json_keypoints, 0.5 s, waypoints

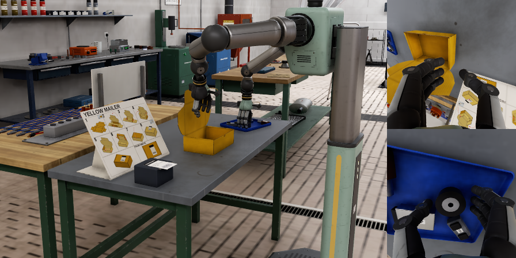R 546 -458 22, -1 0 -100, 1 100 0, 77, tips 0 -48 145, 23 47 147, 0 47 147, -23 46 147. L 490 208 226, 17 -37 -91, 3 93 -37, 30, tips 0 25 145, 23 -22 146, 0 -23 147, -23 -23 147. Base. Camera -503 2035 661, 48 -85 -24, -87 -49 0
{"right": {"points": [547.1, -458.5, 142.2, 546.0, -506.7, 22.1, 546.6, -409.5, 22.4], "thumb": [0.0, -48.3, 145.0], "index": [23.0, 46.8, 146.6], "middle": [0.0, 46.6, 146.6], "ring": [-23.0, 46.4, 146.5]}, "left": {"points": [469.9, 252.8, 335.7, 490.6, 231.3, 216.9, 488.9, 185.4, 235.2], "thumb": [0.0, 24.7, 145.1], "index": [23.0, -22.4, 146.3], "middle": [0.0, -22.6, 146.5], "ring": [-23.0, -22.7, 146.6]}, "base": [0.0, 0.0, 0.000]}

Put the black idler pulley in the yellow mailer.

{"right": {"points": [546.3, -458.2, 142.8, 545.5, -501.3, 22.7, 546.1, -414.5, 23.0], "thumb": [0.0, -42.3, 145.0], "index": [23.0, 41.8, 146.6], "middle": [0.0, 41.6, 146.6], "ring": [-23.0, 41.4, 146.5]}, "left": {"points": [469.2, 253.0, 335.9, 490.0, 231.5, 217.1, 488.3, 185.6, 235.5], "thumb": [0.0, 24.7, 144.8], "index": [23.0, -22.1, 146.0], "middle": [0.0, -22.3, 146.9], "ring": [-23.0, -22.8, 146.5]}, "base": [-0.1, 0.1, 0.000]}
